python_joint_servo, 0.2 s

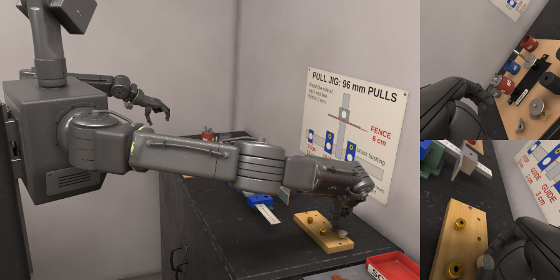R joints 86 49 -108 51 135 -47 -60, 635 -375 36, 0 0 -100, 74 67 0, 9, tips 13 24 104, 13 54 105, 5 37 56, -8 34 50, -18 33 45. L joints 99 90 -104 118 61 -37 18, 513 379 161, 32 12 -94, -90 36 -26, 53, tips 12 -6 104, 20 -72 105, 5 -72 106, -8 -34 56, -18 -33 50. Torso joints 768. Base. Camera -132 -866 561, 55 77 -33, 81 -58 2
right.servo_j([1.494, 0.853, -1.892, 0.887, 2.352, -0.821, -1.039])
right.gripper.move(0.009)
right.move_thumb(0.013, 0.024, 0.104)
right.move_index(0.013, 0.054, 0.105)
right.move_middle(0.005, 0.037, 0.056)
right.move_ring(-0.008, 0.034, 0.050)
right.move_little(-0.018, 0.033, 0.045)
left.servo_j([1.736, 1.564, -1.812, 2.059, 1.068, -0.650, 0.313])
left.gripper.move(0.053)
left.move_thumb(0.012, -0.006, 0.104)
left.move_index(0.020, -0.072, 0.105)
left.move_middle(0.005, -0.072, 0.106)
left.move_ring(-0.008, -0.034, 0.056)
left.move_little(-0.018, -0.033, 0.050)
torso.move(0.768)
base.move(0.000, 0.000, 0.000)

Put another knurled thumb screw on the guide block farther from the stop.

right.servo_j([1.495, 0.854, -1.892, 0.888, 2.352, -0.822, -1.039])
right.gripper.move(0.000)
right.move_thumb(0.014, 0.030, 0.103)
right.move_index(0.014, 0.046, 0.104)
right.move_middle(0.005, 0.038, 0.054)
right.move_ring(-0.008, 0.035, 0.049)
right.move_little(-0.018, 0.034, 0.045)
